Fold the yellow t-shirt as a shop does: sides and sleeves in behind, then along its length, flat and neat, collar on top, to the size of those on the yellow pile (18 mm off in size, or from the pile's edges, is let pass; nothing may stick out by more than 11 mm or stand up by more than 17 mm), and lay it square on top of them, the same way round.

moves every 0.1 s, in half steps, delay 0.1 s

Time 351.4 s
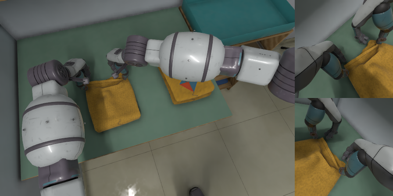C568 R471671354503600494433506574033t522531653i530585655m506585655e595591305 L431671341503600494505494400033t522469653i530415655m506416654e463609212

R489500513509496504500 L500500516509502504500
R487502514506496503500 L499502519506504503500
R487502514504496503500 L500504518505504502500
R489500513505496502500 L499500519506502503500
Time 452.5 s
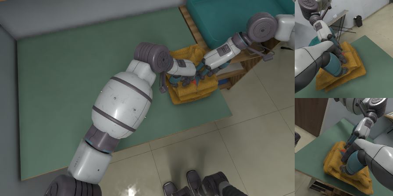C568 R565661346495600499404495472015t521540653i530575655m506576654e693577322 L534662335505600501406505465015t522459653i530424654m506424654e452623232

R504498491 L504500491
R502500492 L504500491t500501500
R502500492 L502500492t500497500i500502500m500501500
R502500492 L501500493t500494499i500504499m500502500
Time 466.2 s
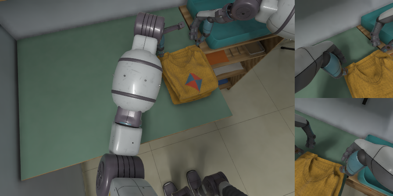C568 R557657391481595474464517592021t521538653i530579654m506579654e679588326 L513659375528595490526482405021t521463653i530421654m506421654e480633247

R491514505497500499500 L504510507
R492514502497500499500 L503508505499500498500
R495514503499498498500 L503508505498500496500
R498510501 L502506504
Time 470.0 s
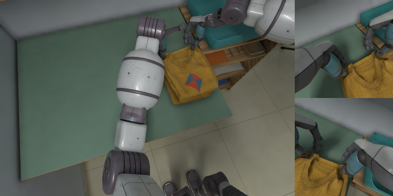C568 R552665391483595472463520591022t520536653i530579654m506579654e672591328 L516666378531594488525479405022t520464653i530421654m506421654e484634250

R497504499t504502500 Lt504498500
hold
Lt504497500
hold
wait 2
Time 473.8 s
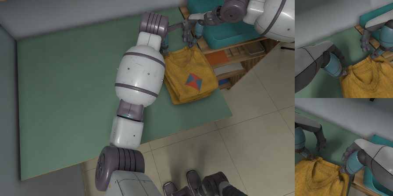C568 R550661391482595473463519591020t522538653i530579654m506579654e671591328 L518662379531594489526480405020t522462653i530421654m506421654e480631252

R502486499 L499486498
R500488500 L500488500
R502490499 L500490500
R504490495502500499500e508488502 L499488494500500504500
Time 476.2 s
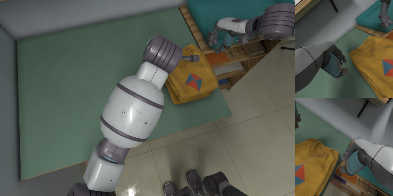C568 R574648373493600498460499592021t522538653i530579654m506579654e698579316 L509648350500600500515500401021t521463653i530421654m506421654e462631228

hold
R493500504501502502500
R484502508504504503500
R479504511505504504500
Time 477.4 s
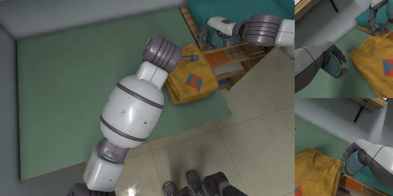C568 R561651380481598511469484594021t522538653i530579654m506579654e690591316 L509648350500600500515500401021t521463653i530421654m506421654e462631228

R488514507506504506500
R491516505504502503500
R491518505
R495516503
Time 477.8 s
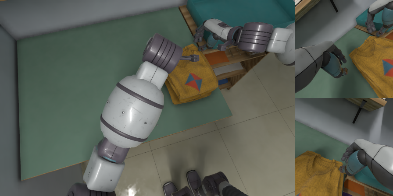C568 R559653381478596514472480594021t522538653i530579654m506579654e689594315 L509648350500600500515500401021t521463653i530421654m506421654e462631228

R496516502e495502503
R498514501
R500510500
R500510500
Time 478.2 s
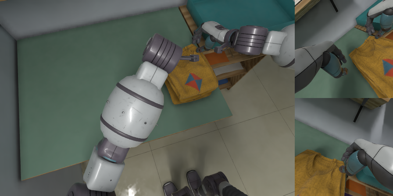C568 R558657382478596514472479594021t522538653i530579654m506579654e688595315 L509648350500600500515500401021t521463653i530421654m506421654e462631228

R500508500
R500506500
R500506500
hold
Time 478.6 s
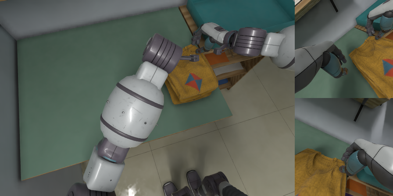C568 R558659382477596514472479594021t522538653i530579654m506579654e687596315 L509648350500600500515500401021t521463653i530421654m506421654e462631228

hold
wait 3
R500502500
hold
R503504501
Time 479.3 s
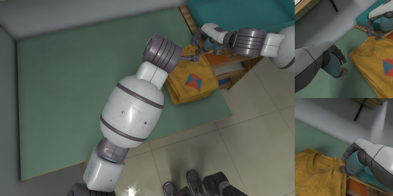C568 R558659382477596514472479594021t522538653i530579654m506579654e687596314 L509648350500600500515500401021t521463653i530421654m506421654e462631228

hold
R503502501
R503500501
R504500503
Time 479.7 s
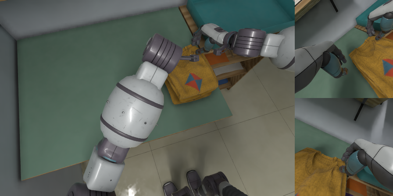C568 R559660382477596514472479594021t522538653i530579654m506579654e688596314 L509648350500600500515500401021t521463653i530421654m506421654e462631228

R504500503
R505500502
R505500502
R506500503
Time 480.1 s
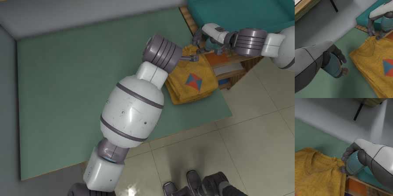C568 R560660382478596514472479594021t522538653i530579654m506579654e688596314 L509648350500600500515500401021t521463653i530421654m506421654e462631228

hold
R504500503
hold
hold
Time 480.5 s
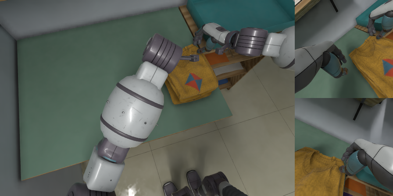C568 R561660383478596514472479594021t522538653i530579654m506579654e689595314 L509648350500600500515500401021t521463653i530421654m506421654e462631228

hold
R500498500
R500496500
R503494501
R503492501
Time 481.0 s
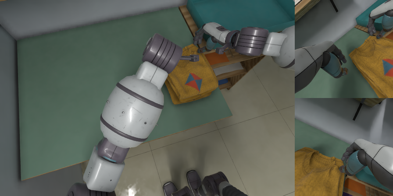C568 R561659383477596514472479594021t522538653i530579654m506579654e689595314 L509648350500600500515500401021t521463653i530421654m506421654e462631228

R500488500
R500486500
R500484500
R500484500
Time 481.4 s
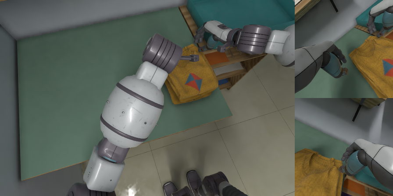C568 R561656383477596514472479594021t522538653i530579654m506579654e690594314 L509648350500600500515500401021t521463653i530421654m506421654e462631228

R500486500
R500488500
hold
hold
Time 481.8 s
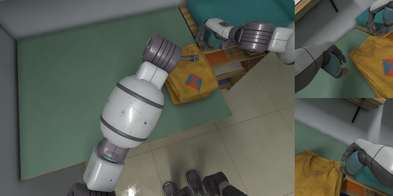C568 R561653383477596514472479594021t522538653i530579654m506579654e690593315 L509648350500600500515500401021t521463653i530421654m506421654e462631228

R500500500
hold
R498500501
R493500499
R487500498
R482502496e489502508
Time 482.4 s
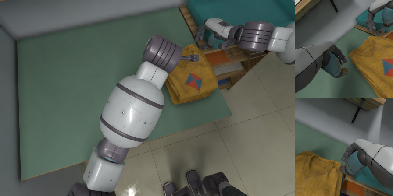C568 R560653383477596514472479594021t522538653i530579654m506579654e690593315 L509648350500600500515500401021t521463653i530421654m506421654e462631228

R482504496
R483504498
R485506497
R487508498
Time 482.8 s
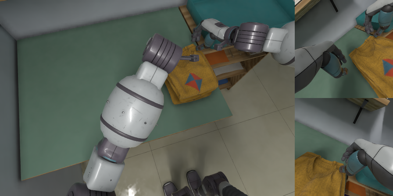C568 R557654382477596514472479594021t522538653i530579654m506579654e687594316 L508648350500600500515500401021t521463653i530421654m506421654e462631228

R492510498
R495514498
R497516499
R500516500
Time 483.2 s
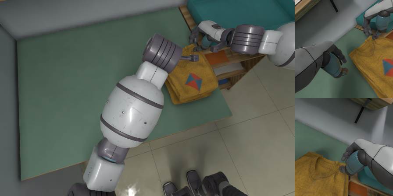C568 R554656382478596514472480594021t522538653i530579654m506579654e685596316 L509648350500600500515500401021t521463653i530421654m506421654e462631228

R501512502
R501510502
R500508500
R500506500
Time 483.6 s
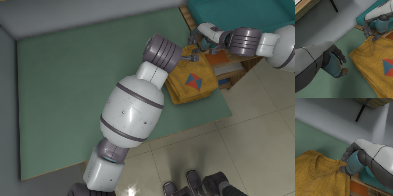C568 R555659382478596514472480594021t522538653i530579654m506579654e684598316 L509648350500600500515500401021t521463653i530421654m506421654e462631228

R500504500
R501504502
hold
hold
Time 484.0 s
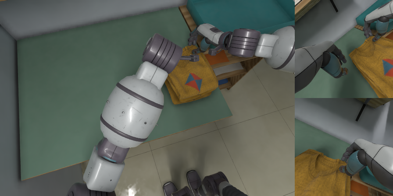C568 R555660382477596514472479594021t522538653i530579654m506579654e684598315 L509648350500600500515500401021t521463653i530421654m506421654e462631228

hold
R502498499t499495500i500503500m500504500
R502496499t499491499i500507500m500507500
R503494501t500490499i500508500m500508500
R501494502t500494500m500505500
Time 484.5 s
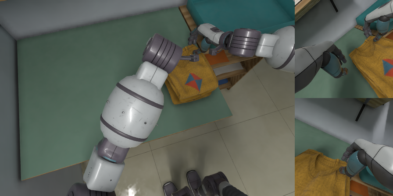C568 R555660382478596514472479594034t521531653i530585654m506585654e684598315 L509648350500600500515500401021t521463653i530421654m506421654e462631228

R501492502
R500490500t500500501
R502488499
R502486499
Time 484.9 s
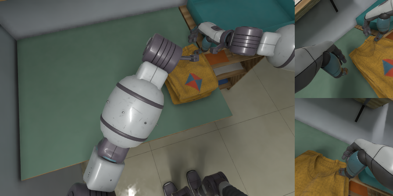C568 R555658383477596514472479594039t521528653i530587654m506587654e685597316 L509648350500600500515500401021t521463653i530421654m506421654e462631228

R501482497
R500480496
R500482496e506488506
R500484491
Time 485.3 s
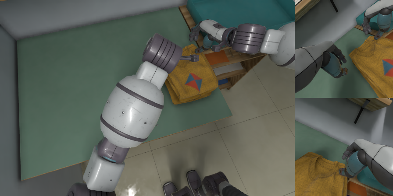C568 R555654382477596515472479594038t521528654i530587654m506587654e686595316 L509648350500600500515500401021t521463653i530421654m506421654e462631228

R498488483497500499500
R495492473494498497500
R492494459491498496500
R488496448491498496500
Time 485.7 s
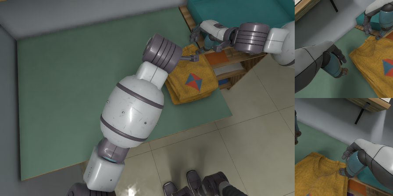C568 R555652377479597512471482594038t521528654i530587654m506587654e686594317 L509648350500600500515500401021t521463653i530421654m506421654e462631228

R486496440491498496500
R486496440491498496500e490504503
R489500445493500495500e489502506
R491502453493500495500
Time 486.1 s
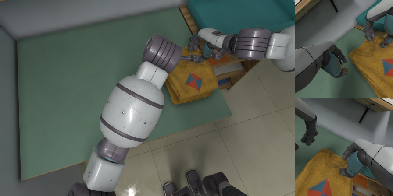C568 R552651363482598505470490595038t521528654i530587654m506587654e684596317 L509648350500600500515500401021t521463653i530421654m506421654e462631228

R493504456493498495500
R494506458494498497500
R494510463494498497500
R495512464494498497500
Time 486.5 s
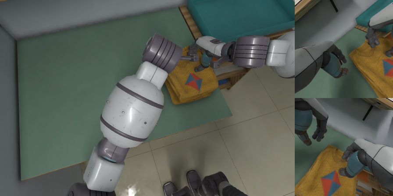C568 R550652353485599500469495595038t521528654i530587654m506587654e682598317 L509648350500600500515500401021t521463653i530421654m506421654e462631228

R496512471494500497500
R496512480494500497500
R497510490
R498510496
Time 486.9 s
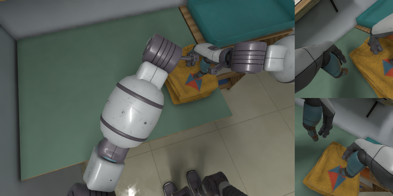C568 R549655348487599496469499595038t521528654i530587654m506587654e681599316 L509648350500600500515500401021t521463653i530421654m506421654e462631228

R499510498
R501510497
R501510497
R500512500
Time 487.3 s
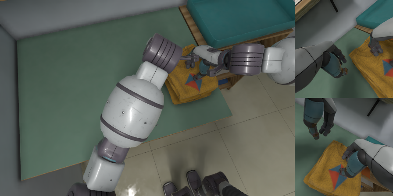C568 R549657348487599496468500595038t521528654i530587654m506587654e681601316 L509648350500600500515500401021t521463653i530421654m506421654e462631228

R500512500
R500510500
R500508500
R500508500
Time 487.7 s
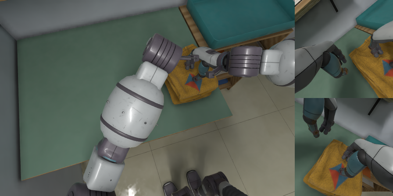C568 R549659348487599496468500595038t521529654i530587654m506587654e681602315 L509648350500600500515500401021t521463653i530421654m506421654e462631228

R500508500e499496503
R500506500m500500501
R500504500
hold
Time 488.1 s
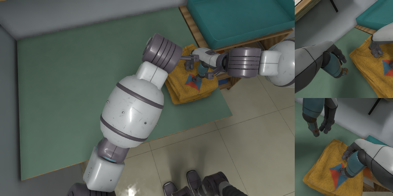C568 R549660348487599496468499595038t521529654i530587654m506587654e681601315 L509648350500600500515500401021t521463653i530421654m506421654e462631228

hold
hold
hold
Rt500500499m499501500
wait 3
R500504500
R500506500t500503500i500498500m501498500
